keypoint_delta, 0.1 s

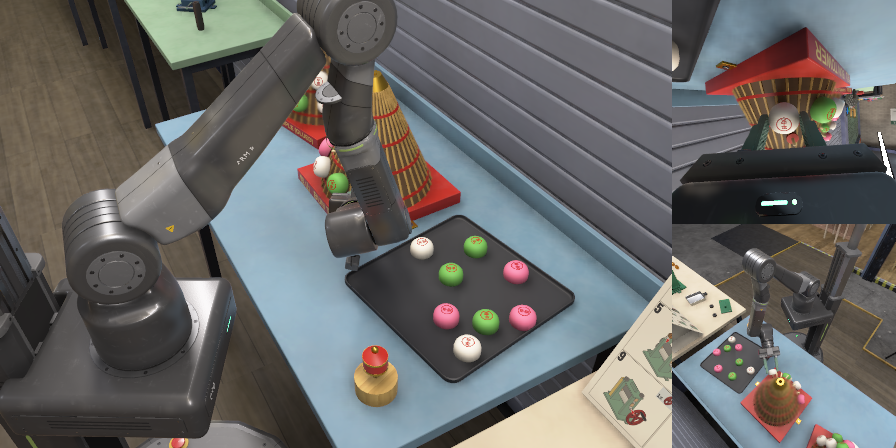R 15 770 994, 15 37 92, -99 1 16, 44. Base. Camera 864, -4 65 76, 100 6 0

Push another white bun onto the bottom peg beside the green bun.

R501504511491501501510501498 B500500500
